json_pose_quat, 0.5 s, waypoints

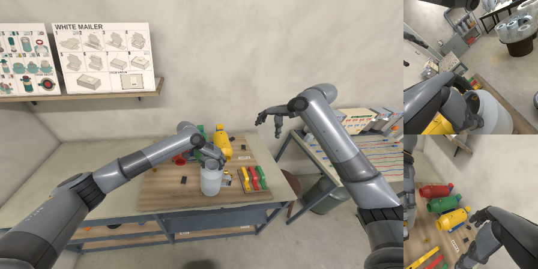R 588 -343 408, 0 1 -100, 91 41 0, 88, tips 17 -6 124, 28 99 125, 6 99 125, -17 99 122. L 515 -88 261, 0 0 -100, 13 99 0, 59, tips 19 -10 124, 27 -83 125, 6 -87 125, -15 -79 121. Base. Head -5 41. Camera 135 -8 794, 75 -6 -66, -9 -100 0
{"right": {"position": [0.588, -0.343, 0.408], "rotation": [0.003, -0.541, -0.841, -0.003], "gripper": 0.088, "thumb": [0.017, -0.006, 0.124], "index": [0.028, 0.099, 0.125], "middle": [0.006, 0.099, 0.125], "ring": [-0.017, 0.099, 0.122]}, "left": {"position": [0.515, -0.088, 0.261], "rotation": [0.000, 0.066, 0.998, -0.001], "gripper": 0.059, "thumb": [0.019, -0.010, 0.124], "index": [0.027, -0.083, 0.125], "middle": [0.006, -0.087, 0.125], "ring": [-0.015, -0.079, 0.121]}, "base": [0.000, 0.000, 0.000], "head": [-0.086, 0.721]}

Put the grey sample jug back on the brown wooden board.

{"right": {"position": [0.587, -0.342, 0.408], "index": [0.029, 0.099, 0.125]}, "left": {"position": [0.512, -0.103, 0.236], "rotation": [0.004, 0.071, 0.997, -0.005], "gripper": 0.045, "thumb": [0.024, -0.067, 0.102], "index": [0.024, -0.048, 0.117], "middle": [0.006, -0.065, 0.120], "ring": [-0.015, -0.071, 0.120]}, "head": [-0.085, 0.721]}
